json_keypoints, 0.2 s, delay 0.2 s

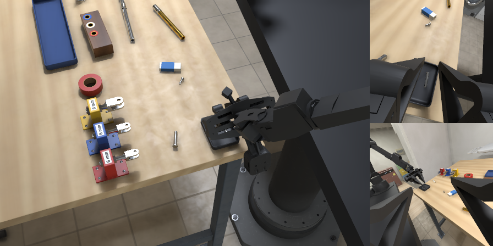R 257 -233 194, 56 83 -7, 83 -56 -3, 66. L 352 86 58, 15 -72 -67, -98 -19 -1, 24. Camera 559 610 789, -13 -57 -81, -98 22 1
{"right": {"points": [190.0, -332.4, 203.2, 221.6, -209.1, 195.7, 292.7, -257.4, 193.1]}, "left": {"points": [334.1, 172.8, 139.2, 330.1, 81.5, 58.3, 373.5, 90.1, 58.6]}}

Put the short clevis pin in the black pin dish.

{"right": {"points": [190.1, -332.3, 203.2, 221.7, -209.1, 195.8, 292.7, -257.4, 193.2]}, "left": {"points": [403.3, 134.9, 166.0, 377.0, 45.2, 87.2, 423.2, 44.3, 86.5]}}
